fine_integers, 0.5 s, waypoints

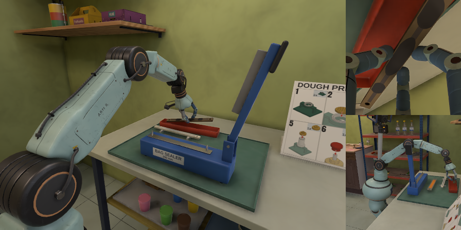R 688 -229 76, 32 -26 -91, 92 -15 37, 26, tips 0 -23 147, 18 10 146, -18 10 145. Base. Camera -266 -315 423, 93 17 -33, 19 -98 1
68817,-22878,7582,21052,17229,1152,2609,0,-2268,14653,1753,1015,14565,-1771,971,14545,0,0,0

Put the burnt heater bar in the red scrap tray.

69122,-22710,5781,21003,17365,1069,2486,0,-2220,14653,1805,1016,14565,-1820,973,14545,-14,15,0
